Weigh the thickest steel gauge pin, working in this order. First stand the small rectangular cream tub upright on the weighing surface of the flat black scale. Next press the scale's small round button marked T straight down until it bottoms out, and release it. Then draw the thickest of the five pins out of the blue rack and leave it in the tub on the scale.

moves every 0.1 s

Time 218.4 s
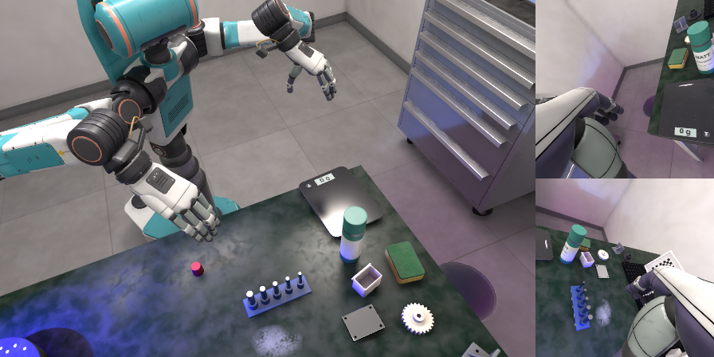C549 R450644355500600500591500459093t515490622i521603619m504605623r487605619l472601598e350618378 L516657461500600500409500541093t515510622i521397619m504395623r487394619l472398598e514652539

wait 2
Ri501500500r500493502l500498501
Ri502500500m501500500r500464501l501481507
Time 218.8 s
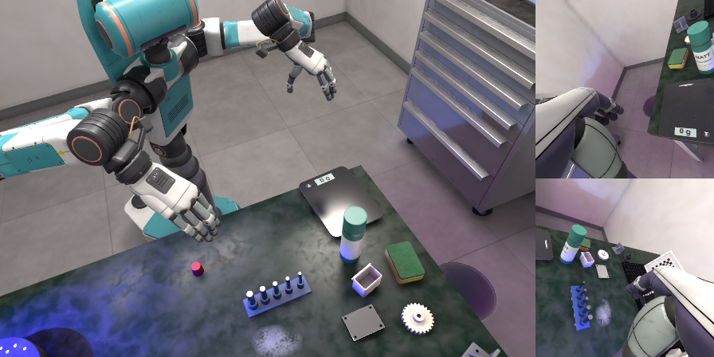C549 R450644355500600500591500459093t515490622i521603619m504605623r487604620l472601599e350618378 L516657461500600500409500541093t515510622i521397619m504395623r487394619l472398598e514652539

Rm502500500r501442485l504457503
Rm502500500r503440464l509440482
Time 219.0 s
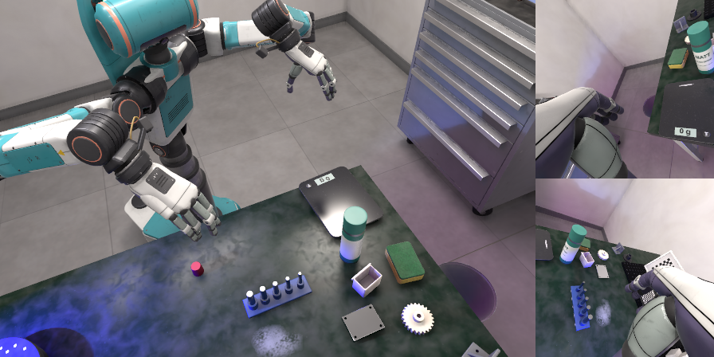C549 R450644355500600500591500459093t515490622i523603619m505605623r487569620l473580605e350618378 L516657461500600500409500541093t515510622i521397619m504395623r487394619l472398598e514652539

Ri501500500r504463462l509453467
Rr503485473
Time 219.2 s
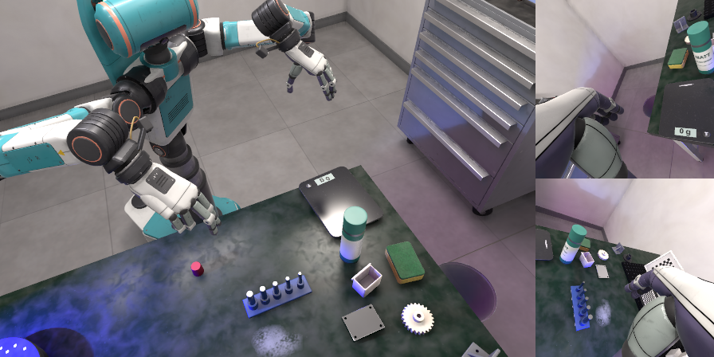C549 R450644355500600500591500459093t515490622i523603619m506605623r490535591l479539587e350618378 L516657461500600500409500541093t515510622i521397619m504395623r487394619l472398598e514652539

Rr501497492l502495488
Rr500499494l502498494
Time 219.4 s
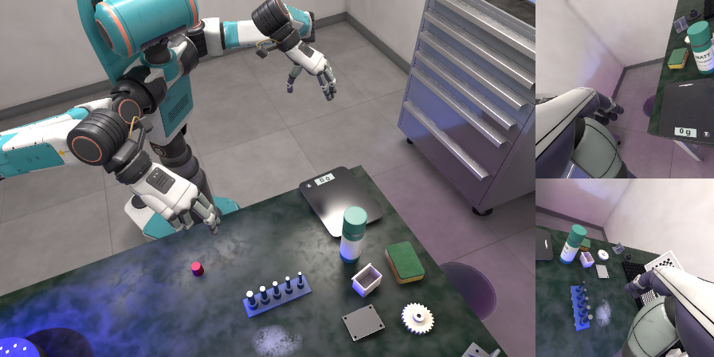C549 R450644355500600500591500459093t515490622i524603619m506605623r491532581l481533574e350618378 L516657461500600500409500541093t515510622i521397619m504395623r487394619l472398598e514652539

R499507497499498500500t500504500i500497501m500496500
R497519491498495499500t500505500i500496501m500495500
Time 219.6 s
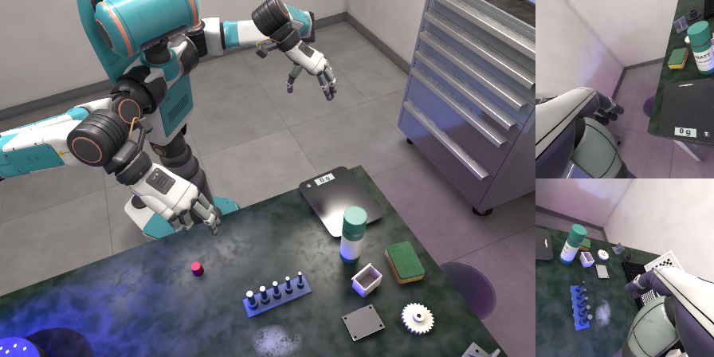C549 R450645355500600499592500460093t515491622i524603619m506604623r491531579l481532571e350619378 L516657461500600500409500541093t515510622i521397619m504395623r487394619l472398598e514652539

R498531485498491499500t500505500m500495500r500500499
R502540482497488499500t500505500m500495500 L499499500
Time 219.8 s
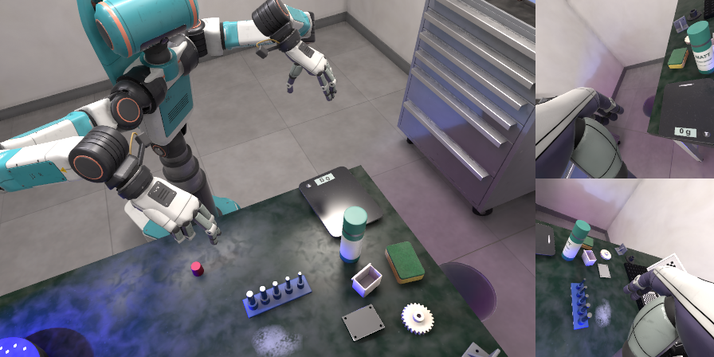C549 R450652351501600498594498466090t515495622i524600620m506600623r491531578l482532571e349627375 L516657461500600500409500541093t515510622i521397619m504395623r487394619l472398598e514653539

R508545483495487499500t500504500i500499501m500496500
R514545485495486499500t500501500i500496501m501500500
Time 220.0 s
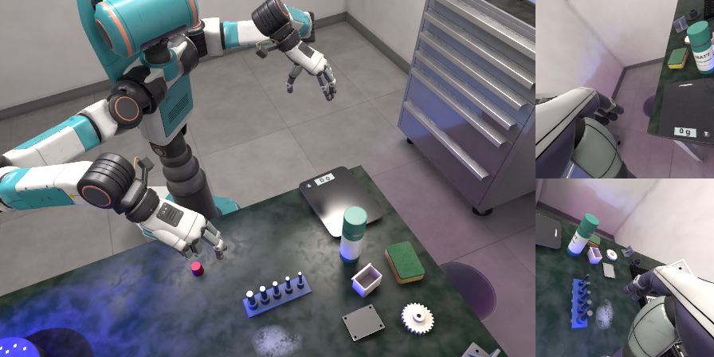C549 R452662347503600495597496476085t515498622i524599620m506598623r491531578l482532570e349633373 L516657461500600500409500541093t515510622i521397619m504395623r487394619l472398598e514653539

R521542487495486499500t500501500m500499500
R528540490495486499500m500499500
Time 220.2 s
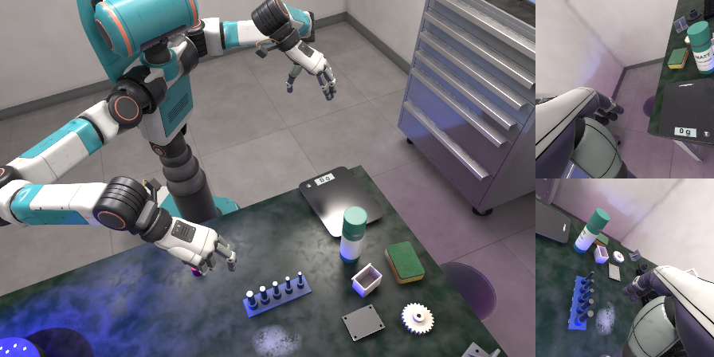C549 R457671344504600491599494487084t515498622i524596621m507598623r491531578l482532570e353640370 L516657461500600500409500541093t515510622i521397619m504395623r487394619l472398598e514652539

R534536493495487498500
R538532495496488498500
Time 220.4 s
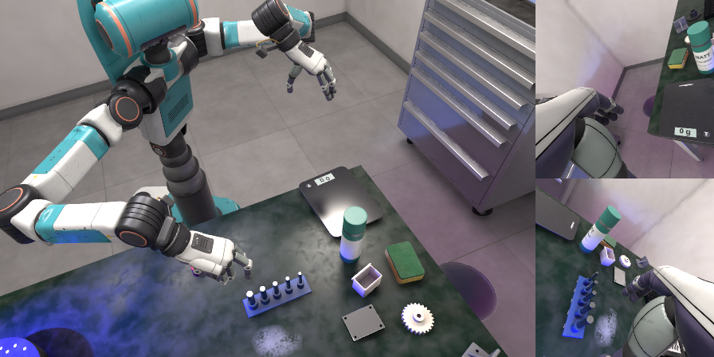C549 R464680343507599489600493498082t515498622i524595621m506597623r491531578l482532570e360653366 L516657461500600500409500541093t515510622i521397619m504395623r487394619l472398598e514652539

R541528498496488499500
R544525501496489499500
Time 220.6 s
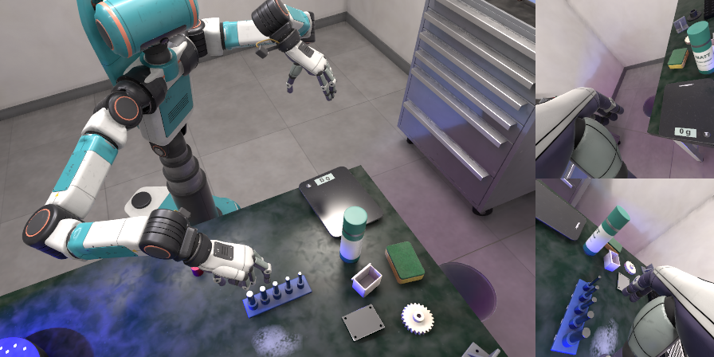C549 R474687342509599487599492507082t515498622i524595621m506597623r491531578l482532570e371667365 L516657461500600500409500541093t515510622i521397619m504395623r487394619l472398598e514652539

R545521503496490499500
R545519504496490499500
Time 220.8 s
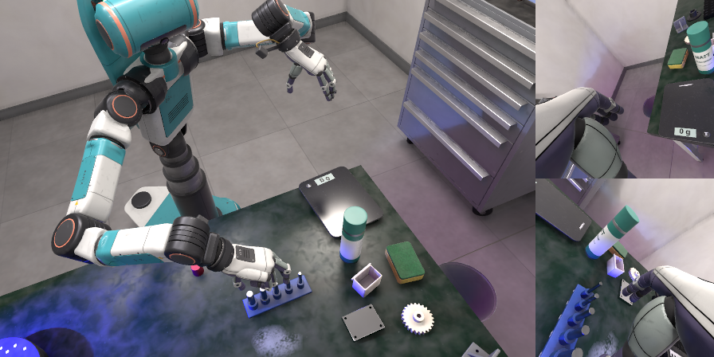C549 R483692343511598485598492515082t515498622i524595621m506597623r491531578l482532570e382674365 L516657461500600500409500541093t515510622i521397619m504395623r487394619l472398598e514652538

R547518505496491498500
R549516506496492498500
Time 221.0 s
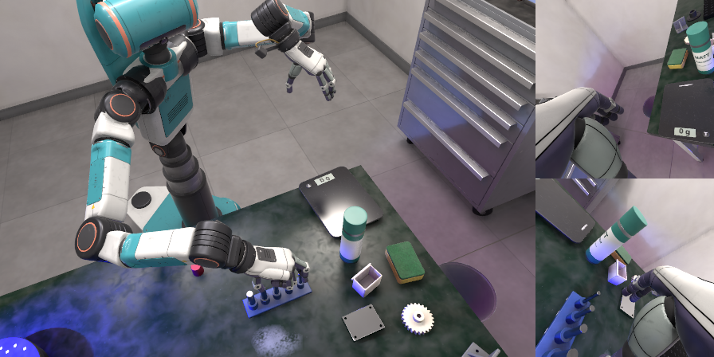C549 R491695344512598484597491521082t515498622i524595621m506597623r491531578l482532570e392679367 L516657461500600500409500541093t515510622i521397619m504395623r487394619l472398598e514652539

R549513507497492499500
R548512507497492499500
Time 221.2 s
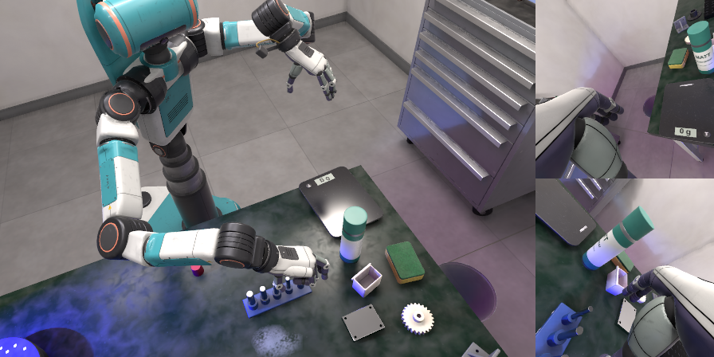C549 R502698346514597483596491528082t515498622i524595621m506597623r491531578l482532570e404681369 L516657461500600500409500541093t515510622i521397619m504395623r487394619l472398598e514652539

R548511507497492498500
R547511508497492498500
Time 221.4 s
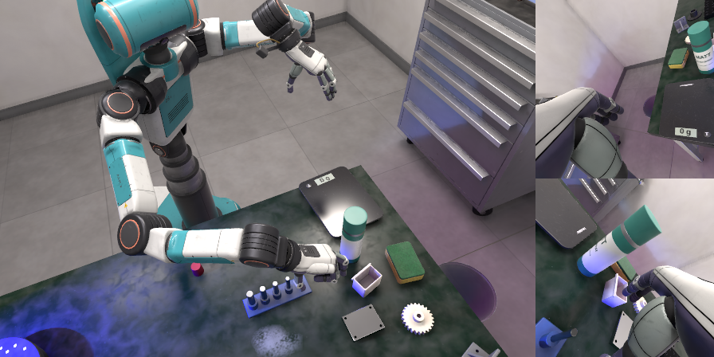C549 R516702349517597482593491536082t515498622i524595621m506597623r491531578l482532570e415682372 L516657461500600500409500541093t515510622i521397619m504395623r487394619l472398598e514652539

R546511507496492499500
R547510507496491499500
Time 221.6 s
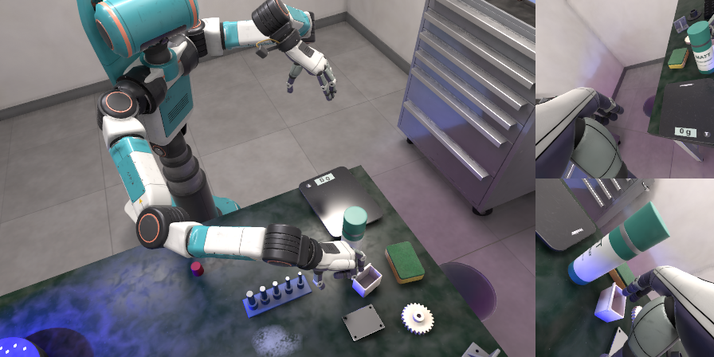C549 R527704351518596480590492542082t515498622i524595621m506597623r491531578l482532570e425680376 L516657461500600500409500541093t515510622i521397619m504395623r487394619l472398598e514652539

R541508506497492498500
R532506504498495498500
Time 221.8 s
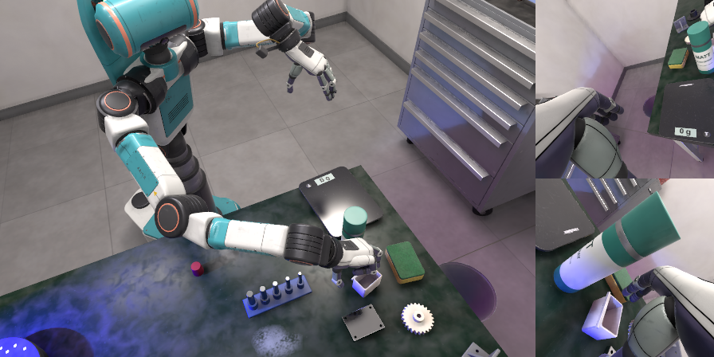C549 R537706353521596480587492549082t515498622i524595621m506597623r491531578l482532570e435677381 L516657461500600500409500541093t515510622i521397619m504395623r487394619l472398598e514652539

R519504502499497499500
hold
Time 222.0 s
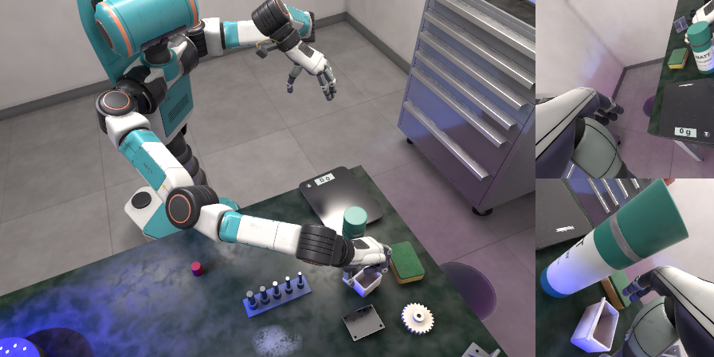C549 R542708354522596480585492551082t515498622i524595621m506597623r491531578l482532570e441674385 L516657461500600500409500541093t515510622i521397619m504395623r487394619l472398598e514652539

hold
hold
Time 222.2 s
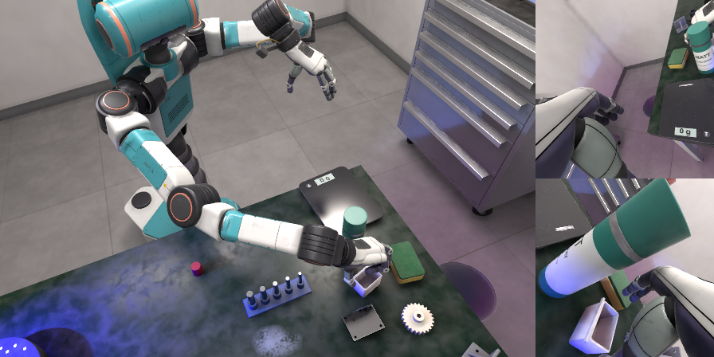C549 R542708354522595480585491551082t515498622i524595621m506597623r491531578l482532570e441674385 L516657461500600500409500541093t515510622i521397619m504395623r487394619l472398598e514652539

hold
hold
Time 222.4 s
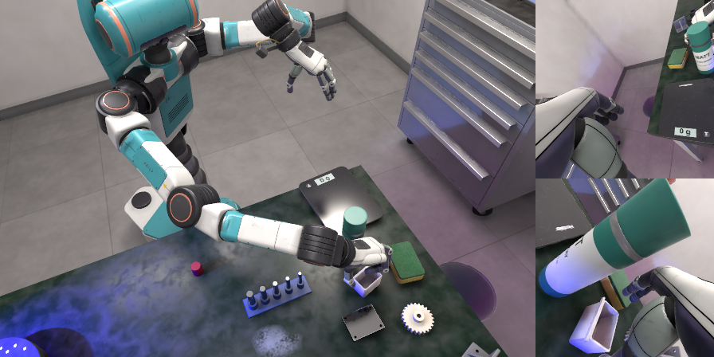C549 R542708354522595480585491551082t515498622i524595621m506597623r491531578l482532570e441674385 L516657461500600500409500541093t515510622i521397619m504395623r487394619l472398598e514652539

hold
R499498501
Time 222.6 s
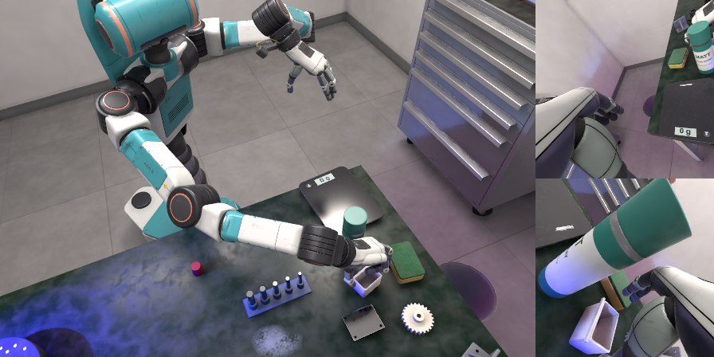C549 R542708354522595480585491551082t515498622i524595621m506597623r491531578l482532570e441674385 L516657461500600500409500541093t515510622i521397619m504395623r487394619l472398598e514652539

hold
hold
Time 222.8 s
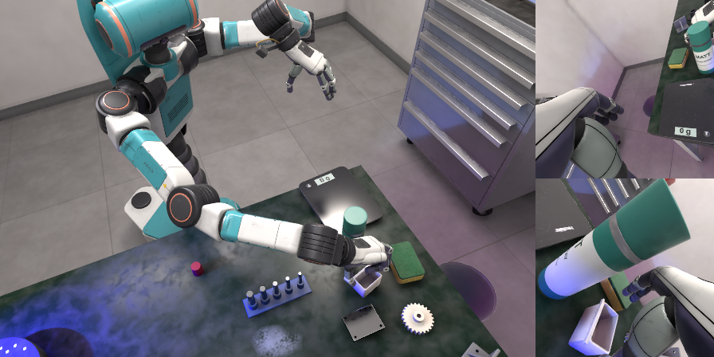C549 R542708354522595480585491551082t515498622i524595621m506597623r491531578l482532570e441674385 L516657461500600500409500541093t515510622i521397619m504395623r487394619l472398598e514652539

hold
hold
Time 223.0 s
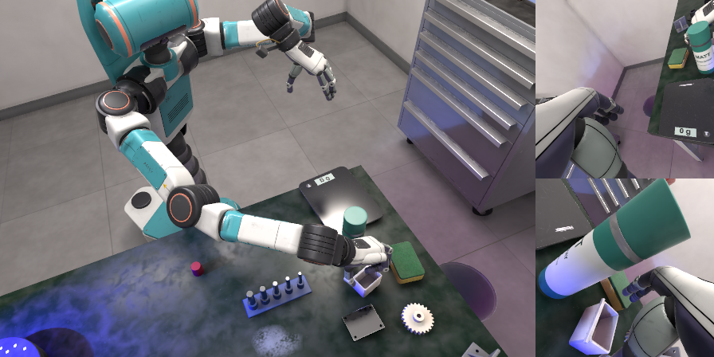C549 R542708354522595480585491551082t515498622i524595621m506597623r491531578l482532570e441674385 L516657461500600500409500541093t515510622i521397619m504395623r487394619l472398598e514652539

R499506499t500502500i500488502m500498500
R500514499t500505500i500485502m500494500
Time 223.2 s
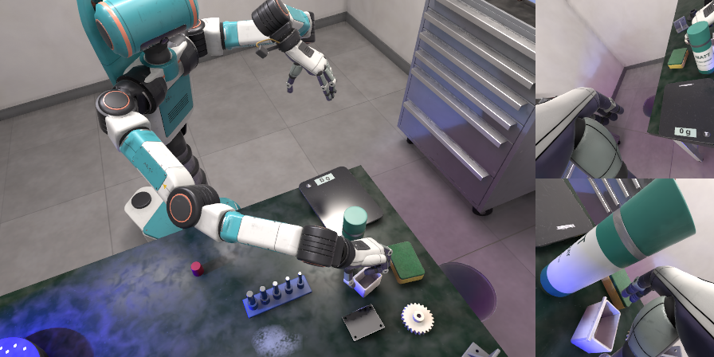C549 R542710354522595480586491551077t515499622i524589622m506595623r491531578l482532570e441675385 L516657461500600500409500541093t515510622i521397619m504395623r487394619l472398598e514652539

R501516500t500508500m500491500
R501514501t500510500m500490500
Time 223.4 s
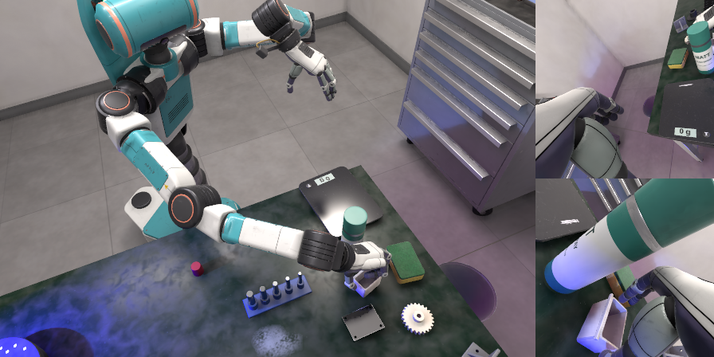C549 R542713354522595480585491551065t515505622i524581623m506589623r491531578l482532570e441676385 L516657461500600500409500541093t515510622i521397619m504395623r487394619l472398598e514652539

R500513501t500510500m500490500
R499513500t500509500i500502500m500495500
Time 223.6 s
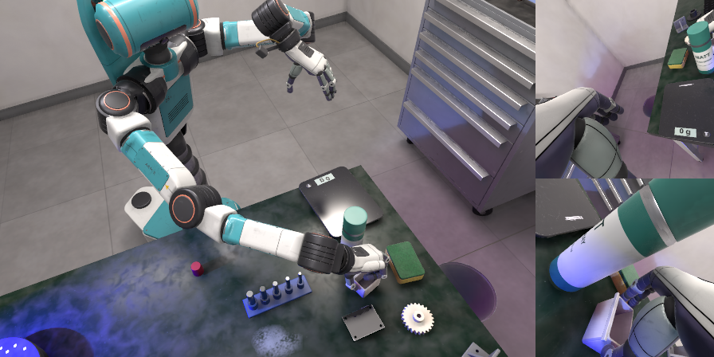C549 R542716354522595480585491551058t515509622i524581623m506584623r491531578l482532570e442677386 L516657461500600500409500541093t515510622i521397619m504395623r487394619l472398598e514652539

R499507500t500497500m500499500
Rt501501500i500497500m500498500r500500498l501500499
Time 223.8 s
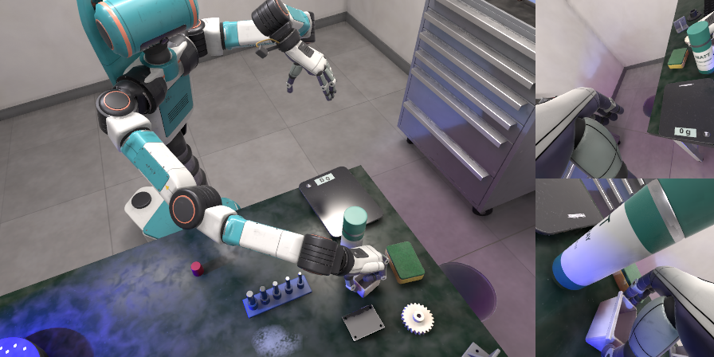C549 R542717354522595480585491551059t514509622i524583623m506584623r491531578l482532570e441678386 L516657461500600500409500541093t515510622i521397619m504395623r487394619l472398598e514652539

R500501500t502508499i499494500m500494499r500499496l501500497
Rt501514499i499492500m500492499r500499496l502499496
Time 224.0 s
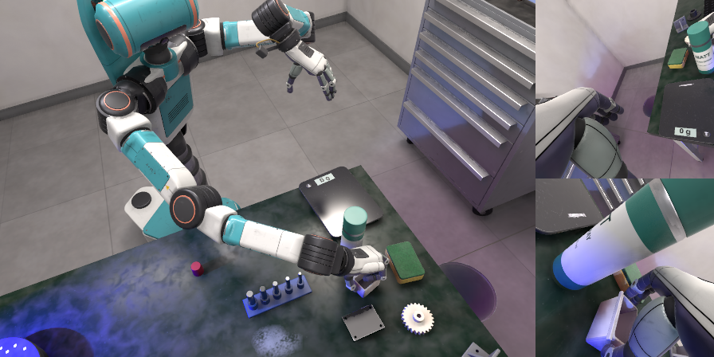C549 R542717354522595480585491551057t515510622i524581623m506583623r491531576l482532568e441678386 L516657461500600500409500541093t515510622i521397619m504395623r487394619l472398598e514652539

Rr500499496l502499496
Rt501515498i500490499m500490498r500499496l502500496
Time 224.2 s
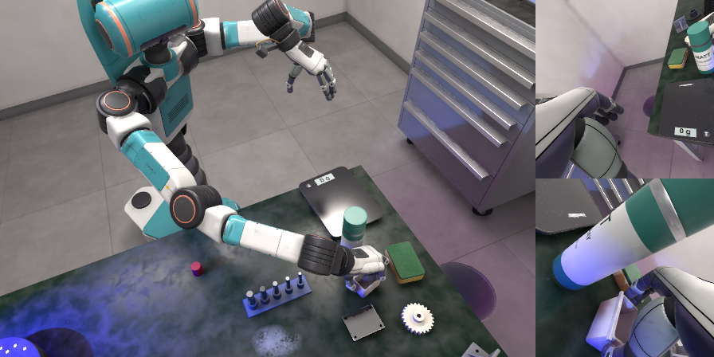C549 R542717354522595480585491551056t515510622i523581623m506582623r491530574l483531566e442677386 L516657461500600500409500541093t515510622i521397619m504395623r487394619l472398598e514652539

Rr500499496l501499496
Rr500499496l501499496
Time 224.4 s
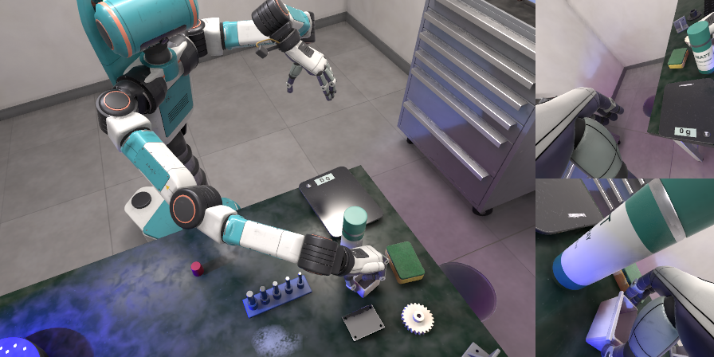C549 R542717354522595479585491551055t515510622i524580623m507582623r492530572l483530563e442677386 L516657461500600500409500541093t515510622i521397619m504395623r487394619l472398598e514652539

R499498500i499492500r500499496l501499496
R495491499r500499496
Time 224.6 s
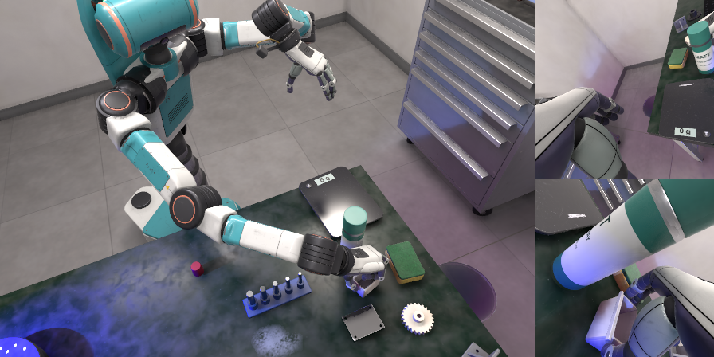C549 R542717354522595480585492551055t516510623i524580623m507582623r492529570l484530560e441678386 L516657461500600500409500541093t515510622i521397619m504395623r487394619l472398598e514653539

R490481498500501500500t500515498r500499496l500500498
R478473496500502499500r500499496e473502481
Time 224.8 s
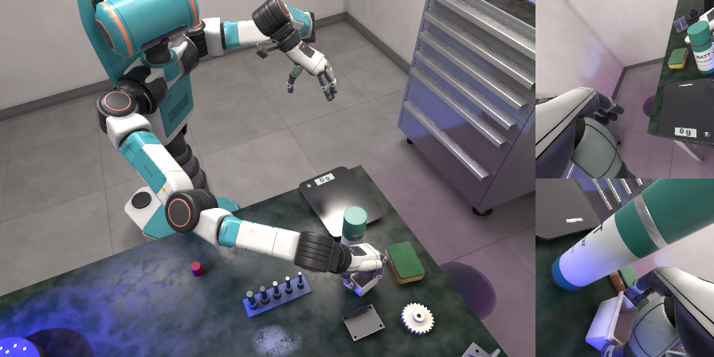C549 R539712353522595479586492550056t516510623i524580623m507582623r492528568l483530559e439678384 L516657461500600500409500541093t515510622i521397619m504395623r487394619l472398598e514653539

R466469493500503499500
R461467493500503500500r500500496l501501499
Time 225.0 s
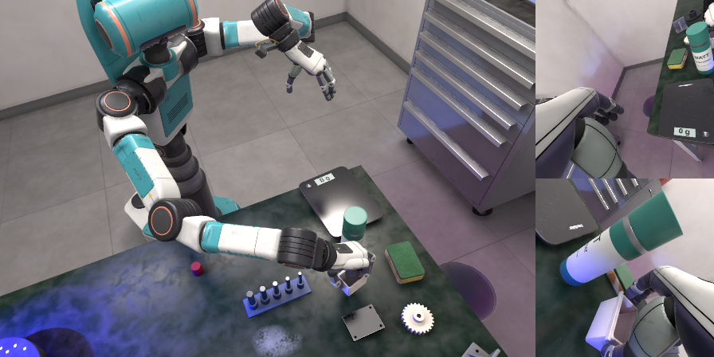C549 R530705351522595478587491548056t515510623i524580623m507581623r492528567l483530558e430679379 L515657461500600500409500541093t515510622i521397619m504395623r487394619l472398598e514652538

R461468498500503500500 L500500500
R462472510501504500500 L501500501
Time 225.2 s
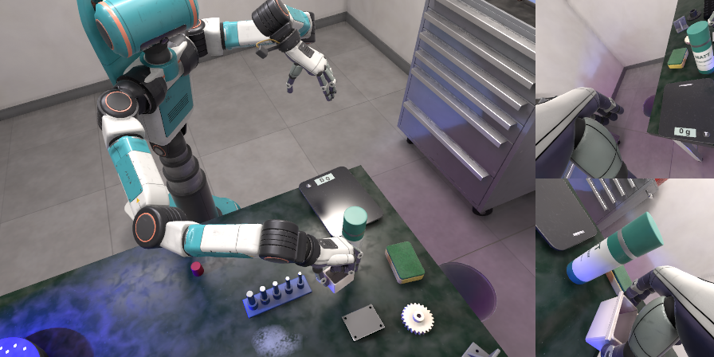C549 R522698351521595477589491545056t515510623i524580623m507581623r492528565l483531557e421679374 L516657461500600500409500541093t515510622i521397619m504395623r487394619l472398598e514652538

R463477522501504500500
R469485535500504501500
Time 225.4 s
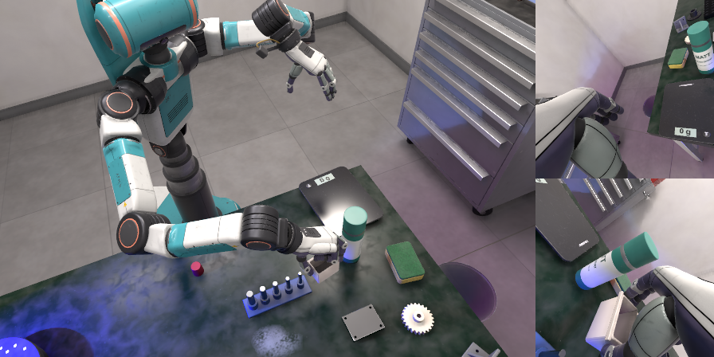C549 R514694356520595476590491543055t515510623i524580623m507581623r492528565l483531557e412680371 L516657461500600500409500541093t515510622i521397619m504395623r487394619l472398598e514653539

R476494544501504501500
R487500549501504500500 L499499500
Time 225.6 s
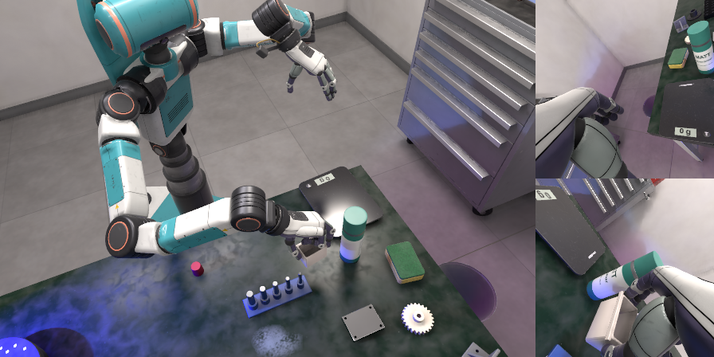C549 R509693366519595476591491540055t515510623i524580623m507581623r492528565l483531557e405681369 L516657461500600500409500541093t515510622i521397619m504395623r487394619l472398598e514653539

R498504551501504500500
R509506550501504500500
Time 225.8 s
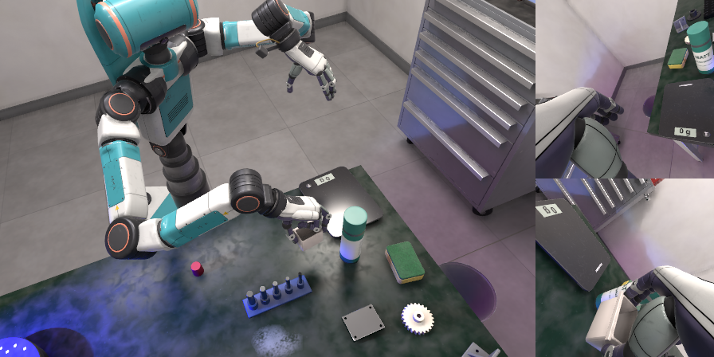C549 R509695377519595475593491536055t515510623i524580623m507581623r492528565l483531557e404683370 L516657461500600500409500541093t515510622i521397619m504395623r487394619l472398598e514652539

R518507548501503500500
R526509545500503500500
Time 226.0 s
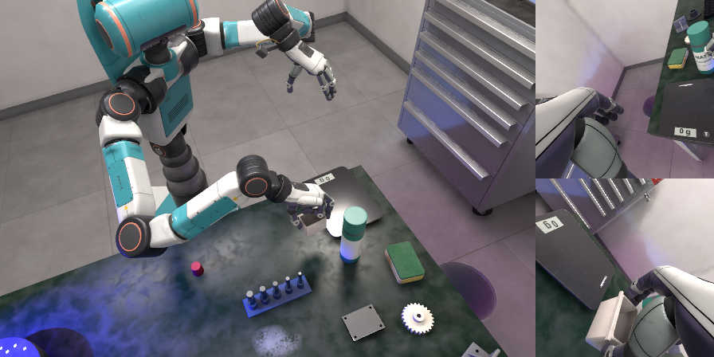C549 R512696386518595476593491535055t515510623i524580623m507581623r492528565l483531557e409686372 L516657461500600500409500541093t515510622i521397619m504395623r487394619l472398598e514652538

R531509542500503500500
R533509539500503500500
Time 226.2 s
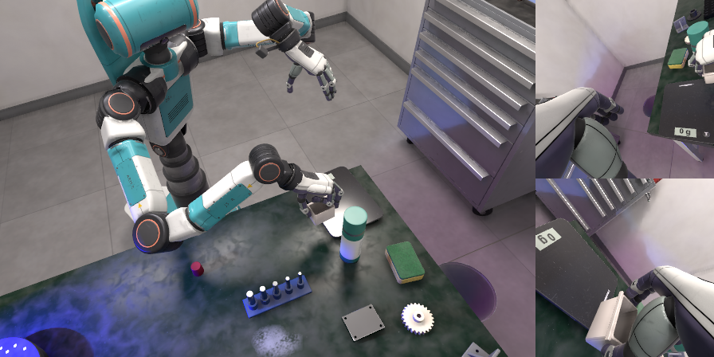C549 R520699397517595475594491532055t515510623i524580623m507581623r492528565l483531557e417689376 L516657461500600500409500541093t515510622i521397619m504395623r487394619l472398598e514652538

R534510537500503500500
R533512537500503500500
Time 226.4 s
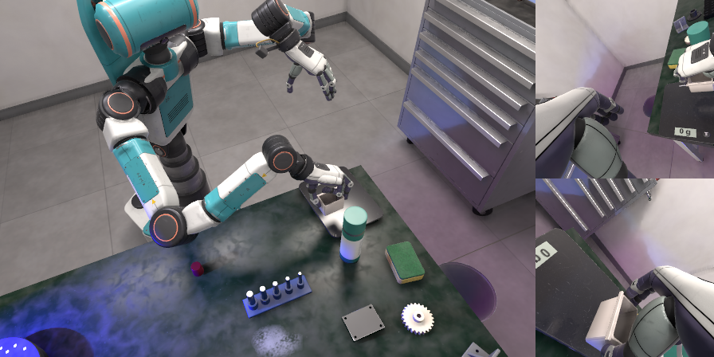C549 R526701404516595475595492530055t515510623i524580623m507581623r492528565l483531557e426690381 L516657461500600500409500541093t515510622i521397619m504395623r487394619l472398598e514652538

R531516534500503500500t499515497m500492499r500501498
R522520524500503499500
